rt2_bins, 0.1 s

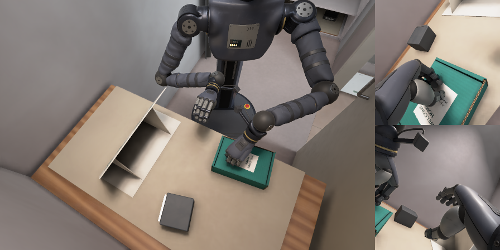R 452 -157 998, 84 -27 -47, 45 -14 88, 73, tips 15 2 125, 21 91 125, 4 91 126, -13 91 122, -27 92 108. L 577 -39 924, -3 4 -100, -65 76 5, 12, tips 15 -33 125, 20 -60 126, 4 -61 125, -12 -61 122, -28 -63 109. Base. Camera 884 -162 1782, -46 -8 -89, -4 100 -7

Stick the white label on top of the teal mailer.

0 128 128 128 128 128 128 60 128 128 128 128 128 128 128 128 128 128 128 128 128 128 128 128 128 129 128 128 128 221 128 128 128 129 128 128 128 128 128 128 128 128 128 128 128 128 128 128
